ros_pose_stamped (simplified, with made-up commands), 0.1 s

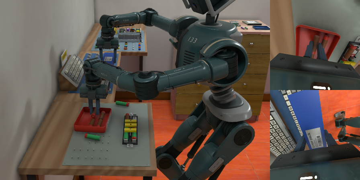R 428 -352 131, 0 0 -100, -98 18 0, 58. L 527 29 34, 0 1 -100, -96 27 0, 16. Base. Camera 581 1320 711, -16 -90 -41, -99 17 1
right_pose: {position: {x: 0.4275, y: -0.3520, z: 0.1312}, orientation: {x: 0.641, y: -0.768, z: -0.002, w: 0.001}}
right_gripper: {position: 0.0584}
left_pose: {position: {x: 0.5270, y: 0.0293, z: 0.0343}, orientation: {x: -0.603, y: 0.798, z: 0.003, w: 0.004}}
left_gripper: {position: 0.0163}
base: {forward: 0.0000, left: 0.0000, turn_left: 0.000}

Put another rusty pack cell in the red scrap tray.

right_pose: {position: {x: 0.4275, y: -0.3522, z: 0.1312}, orientation: {x: 0.641, y: -0.768, z: -0.002, w: 0.001}}
right_gripper: {position: 0.0487}
left_pose: {position: {x: 0.5267, y: 0.0296, z: 0.0242}, orientation: {x: -0.603, y: 0.798, z: 0.003, w: 0.005}}
left_gripper: {position: 0.0002}
base: {forward: -0.0001, left: 0.0000, turn_left: 0.000}
